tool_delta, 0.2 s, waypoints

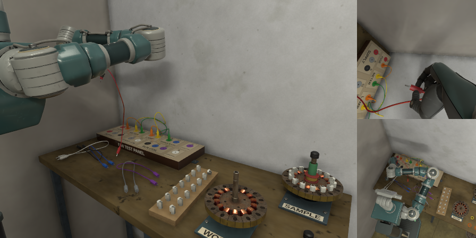R -333 86 1007, 63 71 32, -47 2 88, 1, tips 17 35 106, 18 57 108, 6 45 63, -10 43 56, -22 42 51. Base. Camera 439, -1 28 96, 100 3 0

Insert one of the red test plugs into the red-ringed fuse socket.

R505536525502497504499t501510495i502491495m500500500r500500500l500500500 B500500500
